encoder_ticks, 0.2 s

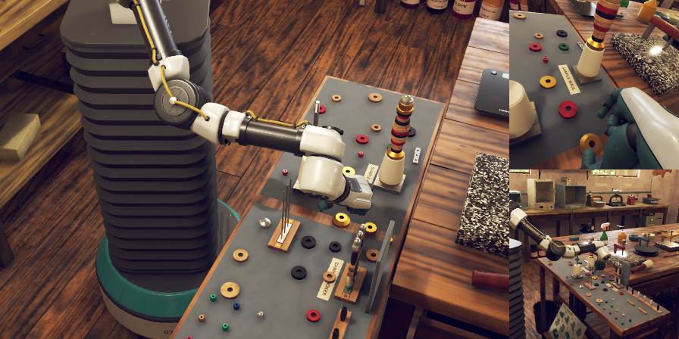R joints 20 47 64 80 -74 -38, 452 -480 908, -12 31 -94, 93 36 0, 30, tips 16 16 107, 16 78 108, 6 44 74, -10 40 66, -21 39 59. Torso joints 451. Base. Camera 242 -1447 1895, 1 74 -67, 100 -1 1
2278,2581,2778,2964,1204,1615,30,16,16,107,16,78,108,6,44,74,-10,40,66,-21,39,59,451,0,0,2048

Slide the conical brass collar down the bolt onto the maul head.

2286,2563,2729,2947,1241,1606,31,16,16,107,16,78,108,6,44,74,-10,40,66,-21,39,59,451,0,0,2048
